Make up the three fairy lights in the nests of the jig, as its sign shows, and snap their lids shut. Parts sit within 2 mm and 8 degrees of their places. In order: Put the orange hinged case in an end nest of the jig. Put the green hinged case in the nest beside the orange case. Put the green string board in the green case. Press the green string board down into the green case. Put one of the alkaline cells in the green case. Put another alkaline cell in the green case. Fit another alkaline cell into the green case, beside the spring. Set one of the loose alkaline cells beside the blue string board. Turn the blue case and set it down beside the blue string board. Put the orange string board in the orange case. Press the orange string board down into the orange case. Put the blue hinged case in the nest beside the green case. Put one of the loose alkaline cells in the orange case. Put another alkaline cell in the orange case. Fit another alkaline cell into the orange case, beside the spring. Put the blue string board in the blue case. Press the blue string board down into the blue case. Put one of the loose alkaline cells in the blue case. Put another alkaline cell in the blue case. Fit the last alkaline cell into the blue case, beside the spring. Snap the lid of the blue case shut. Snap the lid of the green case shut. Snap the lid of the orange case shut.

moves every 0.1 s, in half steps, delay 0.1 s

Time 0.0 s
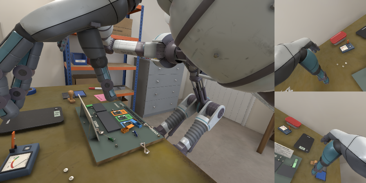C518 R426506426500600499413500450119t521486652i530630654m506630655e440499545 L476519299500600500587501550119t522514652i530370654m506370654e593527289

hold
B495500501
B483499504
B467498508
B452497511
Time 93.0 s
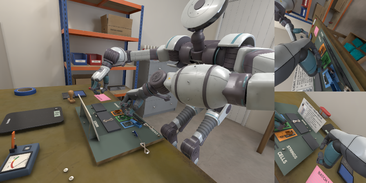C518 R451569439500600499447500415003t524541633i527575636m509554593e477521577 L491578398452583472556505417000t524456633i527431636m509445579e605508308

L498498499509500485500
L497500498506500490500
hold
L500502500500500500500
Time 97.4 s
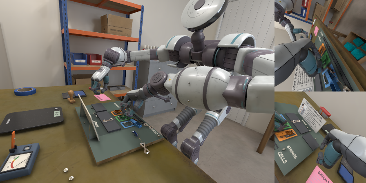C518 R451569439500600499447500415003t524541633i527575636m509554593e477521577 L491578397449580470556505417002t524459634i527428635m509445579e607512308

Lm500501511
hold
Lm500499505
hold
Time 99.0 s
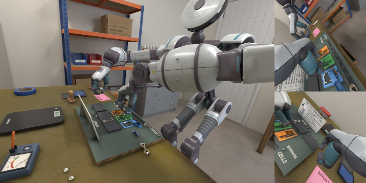C518 R451569439500600499447500415003t524541633i527575636m509554593e477521577 L490575397482598489558501418005t524461634i526424636m509446593e597493311

L509508485515494476500e500502500
L509512482517494473500e497508501
L506512487515496479500e497512501
L504514493e497514501
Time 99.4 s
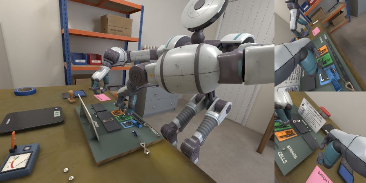C518 R451569439500600499447500415003t524541633i527575636m509554593e477521577 L492577395496600497560500420005t524461634i526424636m509446593e597495311

L502512497503500495500
L501514498
L498512499
L500510500
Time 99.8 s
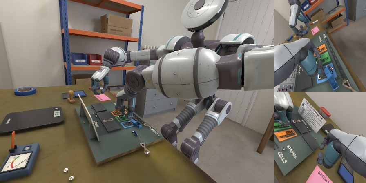C518 R451569439500600499447500415003t524541633i527575636m509554593e477521577 L493579394500600500561500420005t524461634i526424636m509446593e596497311

hold
hold
L500486500500498500500t500499499i500501500
L497472501500492500500t501496499i501503499m500500499
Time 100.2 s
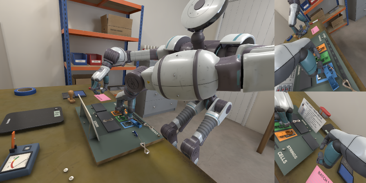C518 R451569439500600499447500415003t524541633i527575636m509554593e477521577 L493579394500600500561500421005t524460633i526424635m509446593e597497311

L489470498501474498500t501494498i501505498m500501496
L483482497502454497500t501493497i501506497e498460503
L478492498503440495500t500501501i500498501m500500502e500480500
L477494500503438495500i499496502m500500503e501524498
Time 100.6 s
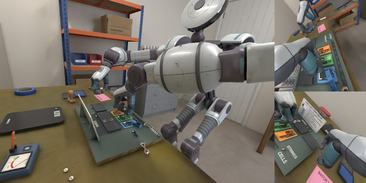C518 R451569439500600499447500415003t524541633i527575636m509554593e477521577 L490575394502600502580500441000t525454631i527429633m509447590e597491311

L477500500503436495500i499496502e501576498
L472498497501426494500m500499501e493602503
L470500496501416491500e474586512
L465498495502408489500e450546521
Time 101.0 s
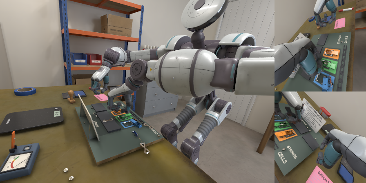C518 R451569439500600499447500415003t524541633i527575636m509554593e477521577 L485575394506600507599495487002t524458633i527425635m509446593e595507312

L463496499500404488500
L462498500497402486500
L463498499494402482500e393500552
L462496498495402481500e389484559
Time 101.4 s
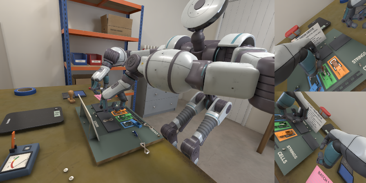C518 R451569439500600499447500415003t524541633i527575636m509554593e477521577 L478574393509599513584485552003t524458633i527425635m509446593e578510319

L461496499494402480500e385476568
L461496502493402477500e387484576
L463498503492404474500e388458584
L461498502491404473500e393412589
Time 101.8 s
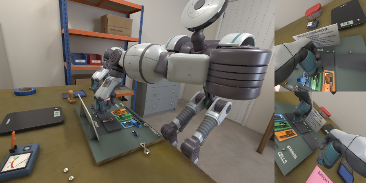C518 R451569439500600499447500415003t524541633i527575636m509554593e477521577 L470573394513597519530478593003t524458633i527425635m509446593e557505333

L461494499489404472500e394384604
L463492499489410472500e407406605
L467496501490420475500e425448595
L475506499493442481500e449488567
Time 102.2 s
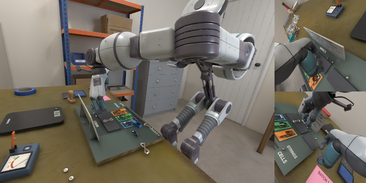C518 R451569440500600499447500415003t524541633i527575636m509554593e477521577 L463573394517596523465484592003t524458633i527425635m509446593e539488352

L485518498496468488500e471510539
L496520500499486494500
L499512502
hold
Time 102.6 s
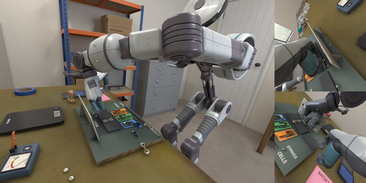C518 R451569439500600499447500415003t524541633i527575636m509554593e477521577 L461575394518595524450488586003t524458633i527425635m509446593e535490357

hold
L497514498500498500500
L491528495499496502500
L491534495500496500500
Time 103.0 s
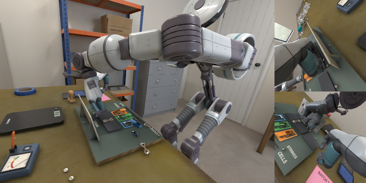C518 R451569439500600499447500415003t524541633i527575636m509554593e477521577 L460578393518595524449488585003t524458633i527425635m509446593e534492357

L495524497500496500500
L498514499
hold
hold
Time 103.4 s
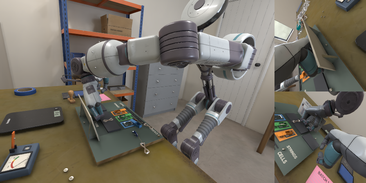C518 R451569439500600499447500415003t524541633i527575636m509554593e477521577 L460582393517595524448488584003t524458633i527425635m509446593e534494358

Lt500497500i500501500
Lt500494500i501505500
hold
Lt500496500i501505500
Lt500501500i500501500
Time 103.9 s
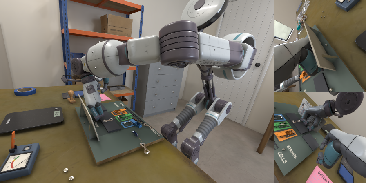C518 R451569439500600499447500415003t524541633i527575636m509554593e477521577 L460581393517595524448488584000t524454634i527428636m509446593e534494358

Lt500498498i500503498m500500498
Lt501495497i501505497m500501496
Lt501493496i501506496
Li501506497m500500496
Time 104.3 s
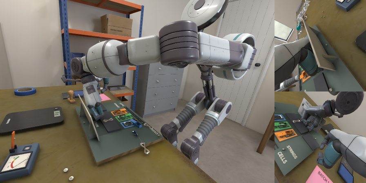C518 R451569439500600499447500415003t524541633i527575636m509554593e477521577 L460582393517595524448488584000t524455634i527429635m509446590e534494358

Lm500500496
Lm500500496
Li501507497m500500496
hold
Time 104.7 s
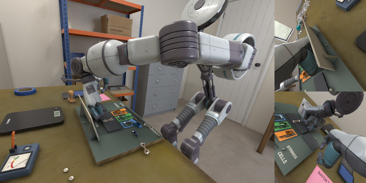C518 R451569439500600499447500415003t524541633i527575636m509554593e477521577 L460581393517595524448488584000t524454633i527429635m509446586e534494358

L500498500m500500496
L501486498
L506472494499504502500m500500496
L523470479497510501500e524466472
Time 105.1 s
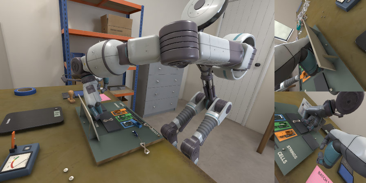C518 R451569439500600499447500415003t524541633i527575636m509554593e477521577 L460580393517596524448488585000t524454633i527429636m509446581e535492357

L542478462494518501500m500499498e535460458
L563484440493528500500
L574490428493534500500e560446436
L580496420491536499500e564432441
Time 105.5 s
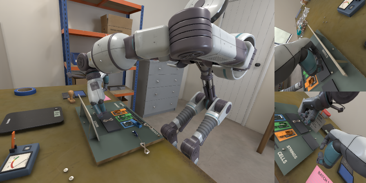C518 R451569439500600499447500415003t524541633i527575636m509554593e477521577 L469576384519597517462491592000t524454633i527429636m509445579e544484346

L582500419492538498500e569442441
L582506419491538495500e571460442
L577508421494536494500e572472443
L565512432494532494500e560482455
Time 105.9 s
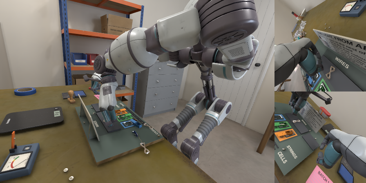C518 R451569439500600499447499415003t524541633i527575636m509554593e477521577 L486576367524597506487497599000t524454633i527429636m509445579e558474335

L551512447496524495500
L531518469497514498500
L513524487498506499500e511524486
L502522497e499526494
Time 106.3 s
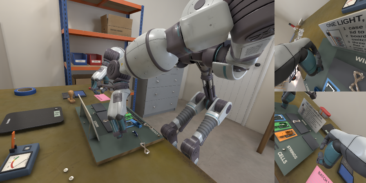C518 R451569439500600499447500415003t524541633i527575636m509554593e477521577 L495579357526596500502500600000t524454633i527429636m509445579e566474329

L500514500e497520498
L500506500e497506501
Lt500495498i501505497m500499500
Lt500498499i500502499m500499500
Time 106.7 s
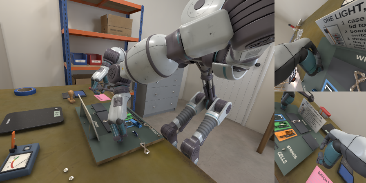C518 R451569439500600499447500415003t524541633i527575636m509554593e477521577 L495581357527596499502500600000t524454633i527429636m509445579e566477328

Lt500501500i500499500m500501500
Lm500501500
Lt500502500
Li500498500
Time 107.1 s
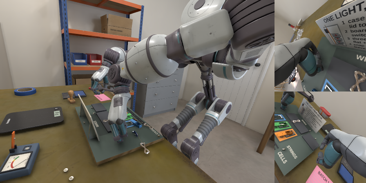C518 R451569439500600499447500415003t524541633i527575636m509554593e477521577 L495582357527596499502500600000t524455633i527428636m509445579e566477328

Lt500503500i499496500m500500503
Lm500500507
Li500498500m500501510
Lm500501509
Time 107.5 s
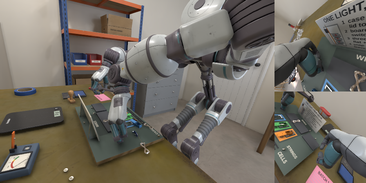C518 R451569439500600499447500415003t524541633i527575636m509554593e477521577 L495582357527596499502500600002t524458633i526424636m509446584e566477328

Lm500500507
hold
hold
R514500485500502500500t500497500i499504499 L500482500
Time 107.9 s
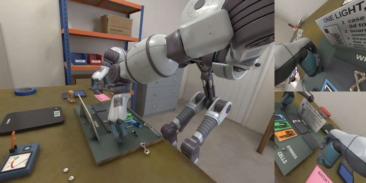C518 R451569439500600499447500415003t524541633i527575636m509554593e477521577 L495582357527596499502500600003t524458633i527424636m509446592e566477328

R532502468501504498500t500496500 L502466497502504501500
R556504443504506498500i499504500 L511458486505520503500
R574504426505510496500 L522464471510538504500m500500501
R585504416505510496500 L535470454516560508500e620470442
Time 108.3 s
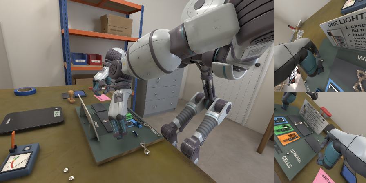C518 R459570432502600500444501417008t524538633i526579635m509554593e472526566 L496575355526597499511498599003t524458633i527424636m509446592e574472324

R585504416505510496500 L543474442520576510500e661478430
R581502418507510497500 L549476436520584513500e687500429
R577502421506510499500 L550478437520586513500e700516438
R575504424504510498500 L547480439518582513500e693526454
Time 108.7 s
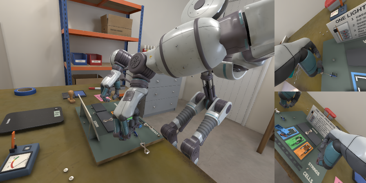C518 R476570415505600504438506422009t524538633i526579635m509554593e465533544 L505570344519598498560489579003t524458633i527424636m509446593e608471311

R569504430504510498500 L543480445514578511500e673530470
R564504434504508498500 L540482447512574512500e653532484
R557504441504508498500e492510401 L535484451512568512500e628530494
R553504448504506498500 L532486456510560511500
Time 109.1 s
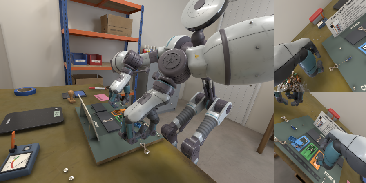C518 R490571401507600506433509426009t524538633i526579635m509554593e463537522 L513566333512599498593490535003t524458633i527424636m509446593e638476307

R546502451504506498500 L529486461507556507500
R547504454504506498500 L527486463506554509500e570544501
R544504454504506498500 L527486460506554509500e561560500
R544502454 L530488459505554508500e549564500
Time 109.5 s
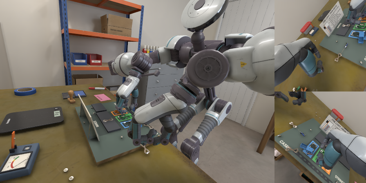C518 R500572391509599508430512430009t524538633i526579635m509554593e464538506 L518563326506600499600494496003t524458633i527424636m509446593e653484307

R543504456503504499500 L530488459505556508500
R532514468501504498500e506506459 L525488466503550507500e521544501
R519524481501504498500e511512474 L519488472504540505500
R507520493 L514496485502524501500
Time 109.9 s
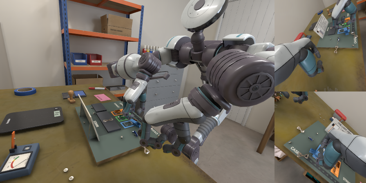C518 R507574384511599509428514432009t524538633i526579635m509554593e465540496 L524561318500600499592500461003t524458633i527424636m509446593e658493307

R504510498 L503498495502510501500
L500500500500502500500
R500500500
hold
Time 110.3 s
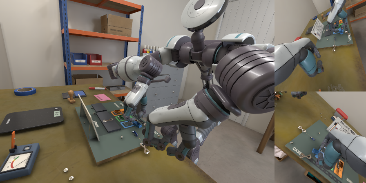C518 R508576383511599510428515433009t524538633i526579635m509554593e466541496 L525560317499600500589501454003t524458633i527424636m509446593e658494307

R505512496
R510524492
R510528492
R504522493
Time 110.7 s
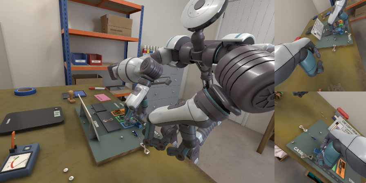C518 R509579382511599510428515433009t524538633i526579635m509554593e467543494 L525560317499600500589500454003t524458633i527424636m509446593e658494307

R502514497
hold
hold
Rt500503500i500499500
Rt500506500i501495500
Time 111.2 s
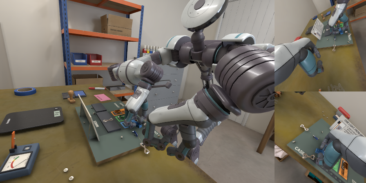C518 R510581381511599510428515433008t524538633i526579635m509554593e467544494 L525560317499600500589500454003t524458633i527424636m509446593e658494307

Rt500506500
Ri501495500
Rt500498499i500499499
Rt500500498i500497498m500500499
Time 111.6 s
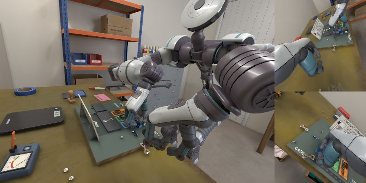C518 R510581381511599510428515433003t524541634i527575636m509554593e467544494 L525560317499600500589500454003t524458633i527424636m509446593e658494307

Rt500503498i500496498m500499496
Rt501505498i501496498
Rm500500496
Rt501506498i501495498m500500496
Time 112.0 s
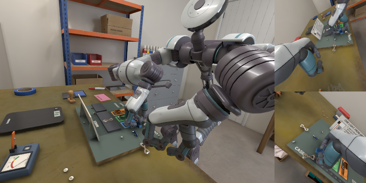C518 R510581381511599510428515433003t525541633i527575635m509554589e467544494 L525560317499600500589500454003t524458633i527424636m509446593e658494307

Rm500500496
Rm500500496
Rm500500496
hold
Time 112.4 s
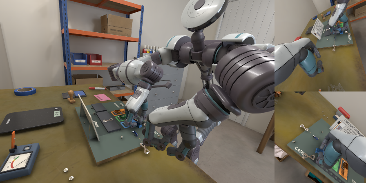C518 R510581381511599510428515433003t525541633i527575635m509554584e467544494 L525560317499600500589500454003t524458633i527424636m509446593e658494307

R500488500499502502500m500500496
R498474499499508502500
R494472494499528502500e492464471
R488482488498552503500m500502498e486434449
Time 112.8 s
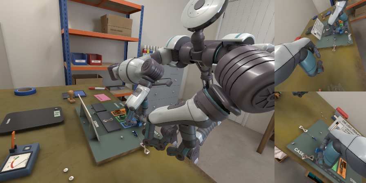C518 R509577381511599508422514439003t525541633i527575635m509554580e466541492 L525560317499600500589500454003t524458633i527424636m509446593e658494307

R482490484499576506500e486406428
R479494480500590504500e495400412
R476496478501596503500e504396406
R477496476499598502500e512402409
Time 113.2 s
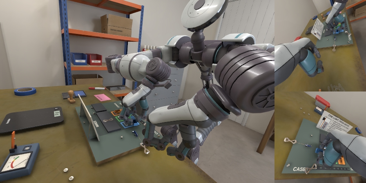C518 R506576377512599500401512492004t525541633i527575635m509556578e465522477 L525560317500600500589500454003t524458633i527424636m509446593e658493307

R479496477499598502500e517406414
R479496477501598498500e521408424
R478496479500592496500e523414436
R479498480499582494500e521422450
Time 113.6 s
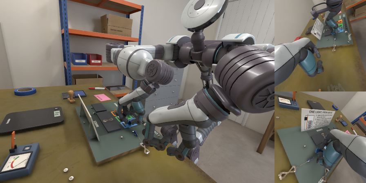C518 R501576372510599492418513556004t525541633i527575635m509556578e469505462 L525560317500600500589500454003t524458633i527424636m509446593e658494307

R487508487500558496500e516440466
R493520493499530497500e512458477
R498518496501512498500e507476488
R498508499
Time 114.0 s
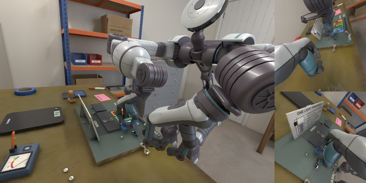C518 R500579370510599489437514576004t525541633i527575635m509556578e471495456 L525560317499600500589500454003t524458633i527424636m509446593e658494307

R500502500500500500500
hold
hold
R500504500e501494498
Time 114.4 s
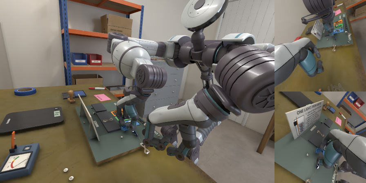C518 R500579370510599489437514576004t525541633i527575635m509556578e471495456 L525560317499600500589500454003t524458633i527424636m509446593e658493307

R500510500e502488497
R500512500e504484493
R500510500t500505498e505484491
R500506500t500502499i500498499e504488493
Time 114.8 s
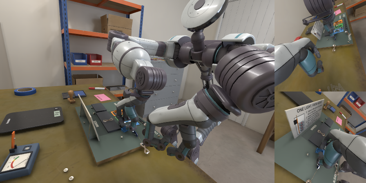C518 R500581370509599489437514576004t525541633i527575635m509556578e472492455 L525560317499600500589500454003t524458633i527424636m509446593e658494307

Rt500499500i500501500e502494497
hold
Rt500499500
Rt500497500i500503500m500499503
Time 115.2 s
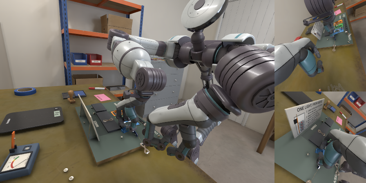C518 R500581370510599489437514576005t524540633i527576635m509556578e472491455 L525560317499600500589500454003t524458633i527424636m509446593e658494307

Rt500497500i499504500m500498508
Ri499503500m500498509
Rm500499509
Rm500500506
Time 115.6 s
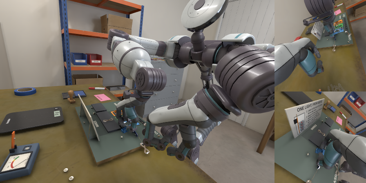C518 R500581370510599489437514576008t524538633i526579635m509554588e472491455 L525560317499600500589500454003t524458633i527424636m509446593e658494307

Rm500501504
Rm500501503
hold
hold
R500486500t500503500i501497500
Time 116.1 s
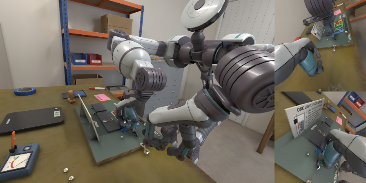C518 R500581370510599489437514576009t524537633i526579635m509555593e472491455 L525560317499600500589500454003t524458633i527424636m509446593e658494307

R501472503501504498500t500501500i500499500
R505466508503518499500t500502499i500497499m500500498
R510474518506536499500t500501500i500497500m499500500e507474493
R517484529508558498500t500499500i500499500e510470487
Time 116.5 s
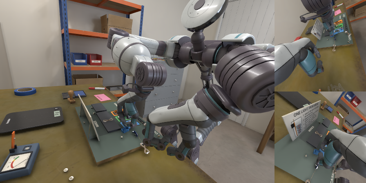C518 R501576372509599490447513584006t524539633i526576635m509555592e472488455 L525560317499600500589500454003t524458633i527424636m509446593e658494307

R521488539513576498500t500502499i500497499m500500499e504484498
R522492544513588498500t500502500i500499500m500500501e494508510
R521492546513592498500t500501500m501500500
R521494546512592500500t500502499i500497499m500500498
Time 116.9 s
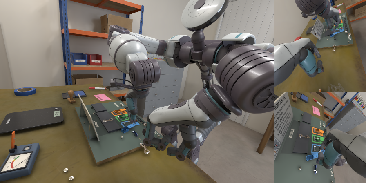C518 R505573380504600493501507600003t525541633i527575635m508554592e472487457 L525560317499600500589500454003t524458633i527424636m509446593e658493307

R521494546512590500500t500499500i500499500m500500501
R520496540509580501500t500501501i500501500m500500501e475508548
R514502534507566500500e477504549
R510512522504544500500
